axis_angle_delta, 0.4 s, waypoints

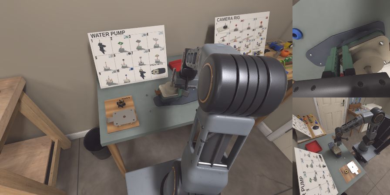R 431 -136 97, 2 3 -100, 28 96 3, 9. Base. Head -14 49. Camera 15 147 590, 64 -16 -75, -25 -97 0

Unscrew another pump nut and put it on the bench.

position: 0.0 -0.7 0.0; rotation: -0.03 -0.03 1.00 25.1; gripper: 0.0
base: 0.0 0.0 0.0
